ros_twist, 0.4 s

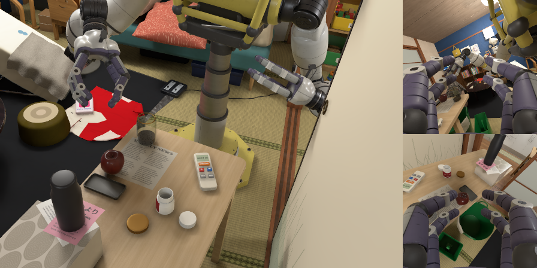R 749 -133 214, 66 52 -54, 72 -65 24, 65, tips 29 -45 235, 29 45 235, -29 45 235, -29 -45 235. L 293 266 238, 24 -90 36, -84 -38 -39, 80, tips 29 53 234, 29 -53 235, -29 -53 235, -29 53 235. Camera 1573 560 986, -71 -27 -65, -43 90 9

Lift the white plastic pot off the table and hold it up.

right_twist: {linear: {x: 0.096, y: 0.222, z: -0.046}, angular: {x: -0.02, y: 0.25, z: -0.05}}
right_gripper: {position: 0.065}
right_thumb: {thumb_x: 0.000, thumb_y: 0.000, thumb_z: 0.000}
right_index: {index_x: 0.000, index_y: 0.000, index_z: 0.000}
right_middle: {middle_x: 0.000, middle_y: 0.000, middle_z: 0.000}
right_ring: {ring_x: 0.000, ring_y: 0.000, ring_z: 0.000}
left_twist: {linear: {x: 0.181, y: -0.086, z: -0.077}, angular: {x: -0.21, y: 0.64, z: 0.22}}
left_gripper: {position: 0.080}
left_thumb: {thumb_x: 0.000, thumb_y: 0.000, thumb_z: 0.000}
left_index: {index_x: 0.000, index_y: 0.000, index_z: 0.000}
left_middle: {middle_x: 0.000, middle_y: 0.000, middle_z: 0.000}
left_ring: {ring_x: 0.000, ring_y: 0.000, ring_z: 0.000}
